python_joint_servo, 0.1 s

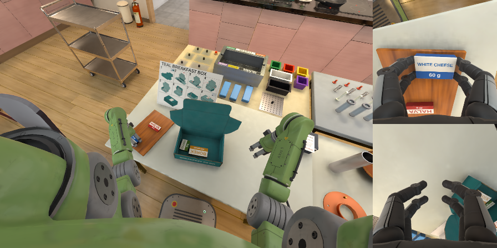R joints 17 -28 75 62 129 142 -11, 432 -279 940, 0 9 -100, -51 85 8, 30, tips 18 -23 147, 18 23 146, -18 23 146, -18 -23 146. L joints 35 -12 50 53 36 -111 -113, 411 427 807, 0 0 -100, 42 91 0, 75, tips 18 46 146, 18 -45 147, -18 -45 147, -18 46 146. Torso joints 781. Base. Camera 100 15 1613, 52 11 -85, 21 -98 0
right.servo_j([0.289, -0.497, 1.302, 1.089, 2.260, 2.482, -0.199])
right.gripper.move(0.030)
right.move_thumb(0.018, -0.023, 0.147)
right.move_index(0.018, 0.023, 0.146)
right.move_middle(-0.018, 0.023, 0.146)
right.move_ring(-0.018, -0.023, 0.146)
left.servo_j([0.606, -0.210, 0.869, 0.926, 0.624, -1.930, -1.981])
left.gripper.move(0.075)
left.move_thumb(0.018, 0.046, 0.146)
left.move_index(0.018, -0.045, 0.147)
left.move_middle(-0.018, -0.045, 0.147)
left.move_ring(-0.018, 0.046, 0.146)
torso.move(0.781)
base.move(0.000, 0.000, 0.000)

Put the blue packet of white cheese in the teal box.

left.servo_j([0.600, -0.227, 0.935, 0.926, 0.668, -2.026, -1.925])
left.gripper.move(0.060)
left.move_thumb(0.018, 0.038, 0.146)
left.move_index(0.018, -0.031, 0.146)
left.move_middle(-0.018, -0.031, 0.146)
left.move_ring(-0.018, 0.031, 0.145)
